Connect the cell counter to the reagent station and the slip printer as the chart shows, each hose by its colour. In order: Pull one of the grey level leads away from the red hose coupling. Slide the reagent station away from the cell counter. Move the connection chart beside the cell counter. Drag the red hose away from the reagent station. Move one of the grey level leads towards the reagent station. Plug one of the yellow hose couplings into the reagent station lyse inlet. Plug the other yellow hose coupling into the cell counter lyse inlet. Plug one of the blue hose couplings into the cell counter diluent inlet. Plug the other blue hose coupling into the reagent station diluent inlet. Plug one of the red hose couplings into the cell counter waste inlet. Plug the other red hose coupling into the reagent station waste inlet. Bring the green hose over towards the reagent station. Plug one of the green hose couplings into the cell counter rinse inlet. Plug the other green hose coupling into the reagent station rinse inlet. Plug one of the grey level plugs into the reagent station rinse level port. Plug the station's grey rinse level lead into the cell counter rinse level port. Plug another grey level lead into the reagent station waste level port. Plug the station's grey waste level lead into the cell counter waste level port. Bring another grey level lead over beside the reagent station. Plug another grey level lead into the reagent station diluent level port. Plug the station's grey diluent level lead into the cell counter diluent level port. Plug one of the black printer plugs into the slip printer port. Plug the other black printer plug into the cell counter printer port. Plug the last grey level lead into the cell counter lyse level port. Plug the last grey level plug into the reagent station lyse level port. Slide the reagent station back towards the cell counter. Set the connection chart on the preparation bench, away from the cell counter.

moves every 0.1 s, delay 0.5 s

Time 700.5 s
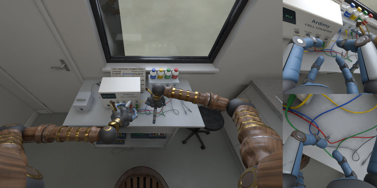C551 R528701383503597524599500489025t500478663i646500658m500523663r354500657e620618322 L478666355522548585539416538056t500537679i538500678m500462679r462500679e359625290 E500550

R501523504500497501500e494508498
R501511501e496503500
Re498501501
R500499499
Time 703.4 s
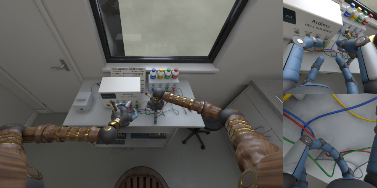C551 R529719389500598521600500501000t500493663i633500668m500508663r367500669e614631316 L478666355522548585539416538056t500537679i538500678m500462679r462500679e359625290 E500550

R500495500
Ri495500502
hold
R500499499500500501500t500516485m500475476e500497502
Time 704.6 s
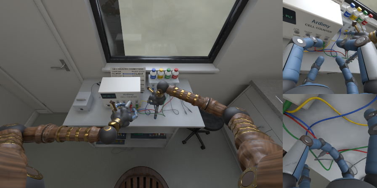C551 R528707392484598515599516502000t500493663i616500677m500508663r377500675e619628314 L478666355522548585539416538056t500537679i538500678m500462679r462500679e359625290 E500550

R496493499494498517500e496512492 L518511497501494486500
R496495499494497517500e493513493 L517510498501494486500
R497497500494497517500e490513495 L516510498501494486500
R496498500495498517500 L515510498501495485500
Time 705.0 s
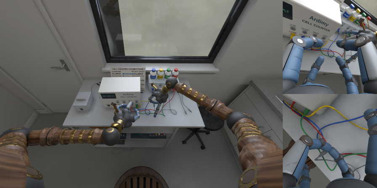C551 R526702391459591504591541504000t500493663i616500677m500508663r377500675e623631309 L483670355522545586527412539056t500537679i538500678m500462679r462500679e364633286 E500550

R496498500495498517500 L514510498501495485500
R495499499495498517500 L514510498501495486500
R495499499495498517500 L514509498501495486500
R495500499495498517500 L515509499501496485500
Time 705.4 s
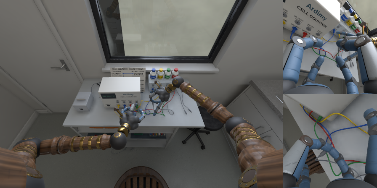C551 R524699391438578494578563503000t500493663i616500677m500508663r377500675e620637305 L491674355523539589504408539056t500537679i538500678m500462679r462500679e371646279 E500550

R495500500495498517500 L514510500500496485500e516516484
R494500499495497517500 L514511500500496485500
R494500499495498517500 L514511501501496485500
R494500499495498517500 L514512502501497486500
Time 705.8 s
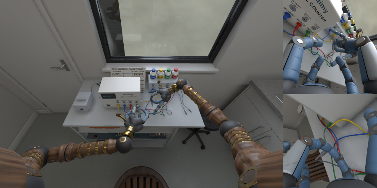C551 R521698391420558486559581499000t500493663i616500677m500508663r377500675e614643304 L497679355524532592481409537056t500537679i538500678m500462679r462500679e378654272 E500550

R493500499494498517500 L513514505501497486500
R494500499495498515500 L510515509500497485500
R496500499497499509500 L507514511500498487500e513509491
L504511511500498490500
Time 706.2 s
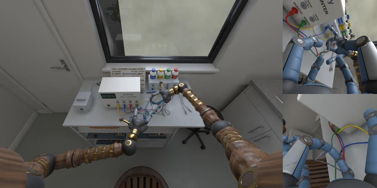C551 R519697391408534479536593494000t500493663i616500677m500508663r377500675e605646307 L504683356524526593458416534056t500537679i538500678m500462679r462500679e385661266 E500550

L501506506500499495500
hold
hold
hold
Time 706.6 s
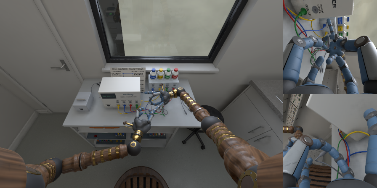C551 R516697391404513475516598488000t500493663i616500677m500508663r377500675e594645313 L509690360525520595440427532056t500537679i538500678m500462679r462500679e392665262 E500550

hold
hold
L504502502502499495500t500506500i505500500m500494500r494500500
L508505506503497490500
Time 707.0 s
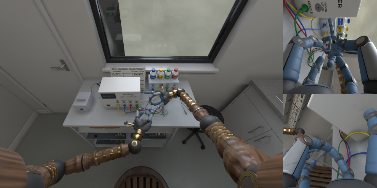C551 R516697391404513475516598488000t500493663i616500677m500508663r377500675e594645313 L509691362525519595436429531056t500537679i538500678m500462679r462500679e393666261 E500550

L509505508504497488500e517507502
L509505508504497488500t500502500e514504509
L508506508504498489500
L508505509503498489500
L507503515502499493500i501500500
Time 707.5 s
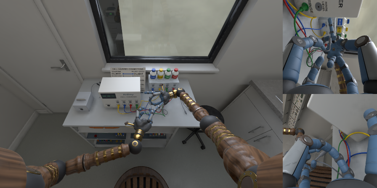C551 R516697391404513475516598488000t500493663i616500677m500508663r377500675e595645313 L511692364524515596431434528063t500542679i541500678m500458679r458500679e397668260 E500550

L507501522
R499499498500500501500 L505501524
L504500521
L503500517e514505498
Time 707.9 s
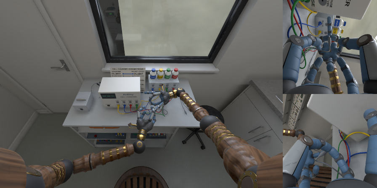C551 R516697391404513475516598488000t500493663i616500677m500508663r377500675e594645313 L514695368523505597419445522068t500543679i543500678m500456679r456500679e403670262 E500550

L502499512e513504497
L500499508
L500499504
hold
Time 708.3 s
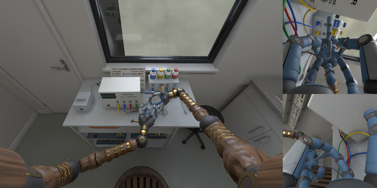C551 R516697391404512475515598487000t500493663i616500677m500508663r377500675e594646313 L517695378522504597418447521068t500544679i544500679m500456679r456500679e410672263 E500550

L500499499
hold
hold
L499499499
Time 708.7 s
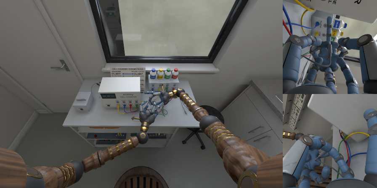C551 R516697391404512475515598488000t500493663i616500677m500508663r377500675e594646313 L518696382523504597418447521068t500544679i544500679m500456679r456500679e413673262 E500550

hold
hold
L498499499
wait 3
Lt500495500i496500500m500505500r505500500
hold
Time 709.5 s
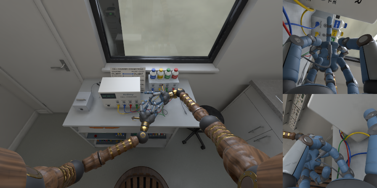C551 R516697391404512475515598487000t500493663i616500677m500508663r377500675e594645313 L518696382523504597418447522068t500544679i544500679m500456679r456500679e413673262 E500550

Lt500495500i496500500m500505500
Lt500495500i496500500m500505500r505500500
Lt500495500i496500500m500505500r505500500
Lt500495500i496500500m500505500
Lt500495500i496500500m500505500r505500500
Lt500495500i496500500m500505500r505500500
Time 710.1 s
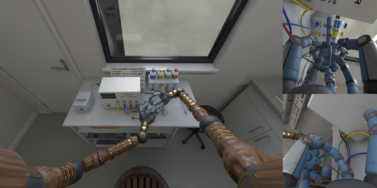C551 R516697391404512475515598487000t500493663i616500677m500508663r377500675e594645313 L518696383523504597418447522060t500539679i541500679m500460679r460500679e413673262 E500550

Lt500495500i496500500m500505500r505500500
Lt500495500i496500500m500505500r505500500
Lt500495500i496500500m500505500r505500500
Lt500495500i496500500m500505500r505500500
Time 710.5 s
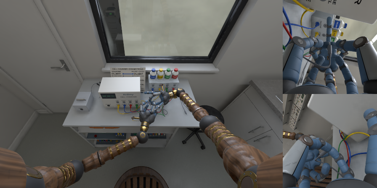C551 R516697391404512475515598487000t500493663i616500677m500508663r377500675e594645313 L518696383523504597418447522049t500533679i537500679m500465679r465500679e413673262 E500550

Lt500495500i495500500m500505500r505500500
Lt500495500i495500500m500505500r505500500
Lt500495500i495500500m500506500r505500500
Lt500495500i495500500m500506500r505500500
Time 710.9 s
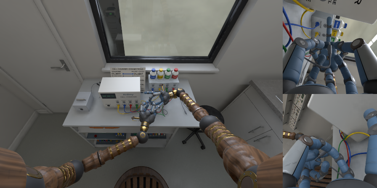C551 R516697391404512475515598487000t500493663i616500677m500508663r377500675e594645313 L518696383523504597418447522037t500527679i532500679m500471679r470500679e413673262 E500550

Lt500494500i495500500m500506500r505500500
Lt500494500i495500500m500506500r506500500
Lt500494500i495500500m500506500r506500500
Lt500499500i495500500m500506500r506500500
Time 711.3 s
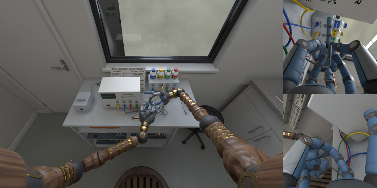C551 R516697391404512475515598487000t500493663i616500677m500508663r377500675e594645313 L518696383523504597418447522025t500521679i527500679m500476679r476500679e413673262 E500550

Li495500500m500504499r506500499
Lt500501499i495500500m500501499r506500500
Li494500500r501500499
Li494500500
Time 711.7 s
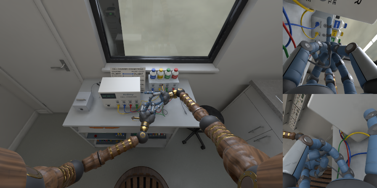C551 R516697391404512475515598487000t500493663i616500677m500508663r377500675e594645313 L518696383523504597418447521012t500515680i522500679m500483680r482500679e413673262 E500550

Lt500496498i496500497m500506497r507500496
Lt500492497i493500495m500511495r513500494
Lt500491495i491500493m500514493r516500492
Lt500492496m500512494r514500493
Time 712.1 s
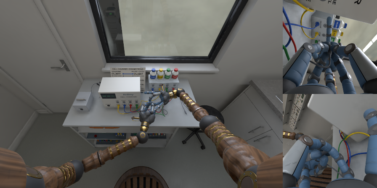C551 R516697391404512475515598488000t500493663i616500677m500508663r377500675e594645313 L518696382523504597418447521011t500516680i516500679m500485680r486500680e413673262 E500550

hold
Lm499512494
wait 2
Rt500509492m500485488r497500498
Rt500501500m500499500r499500500
Rt500499500m500501500
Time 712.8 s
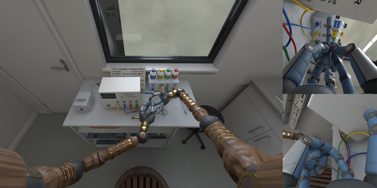C551 R516697391404512475515598487000t500493663i616500677m500508663r378500675e594646313 L518696383523504597418447521008t500514679i515500678m500486679r487501680e413673262 E500550

Rt500498500m500502500
R499499499t500497500m500503500
Rt500496500i502500499m500504500r499500499
Rt500493500i516500491m500507500r488500492
Ri523500487r487500492
Ri523500485r487500491 Li491501495m498511494r513499493
Ri515500489r490500493
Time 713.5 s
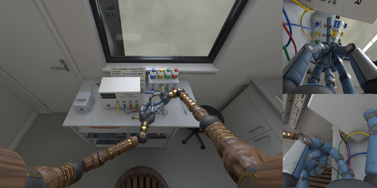C551 R516697391404512475515598487000t500491663i616500677m500509663r377500675e594645313 L518696382523504597418447521008t500514679i515500678m501487679r487501680e413673262 E500550

R499499499i506500495
R499499500i507500494
R499499503i508500493r493500494
R500500507i505500496r494500495
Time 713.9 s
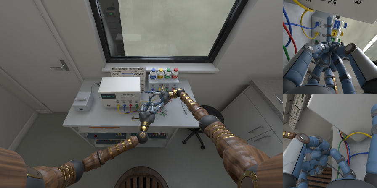C551 R516697391404512475515598487011t500484663i637500665m500516663r365500667e594645314 L518696382523504597418447522008t500514679i515500678m501487679r487501680e413673262 E500550

R506499508i503500497
R517496506r498500498
R523492505502500496500 L496499498500499504500
R521486506503500489500e528490497 L491499497500499511500m497511494
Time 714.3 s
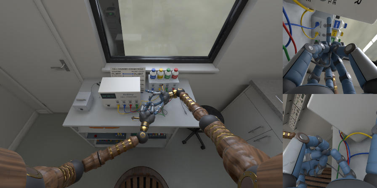C551 R516697392404512475515598487012t500484663i643500660m500516663r359500662e593644315 L518696383523504597418447521008t500514679i515500678m500487679r487501680e413673262 E500550

R514481505504500485500r497500497 L487499496500500516500
R505478503505500483500 L486500496500500518500m497512493
R498478502505500483500 L488500497500499518500t500491495i489501494m497514492r515499491
R495479502505500483500 L489500497500499518500t500490494i488501493m497515491r516499490e494497503
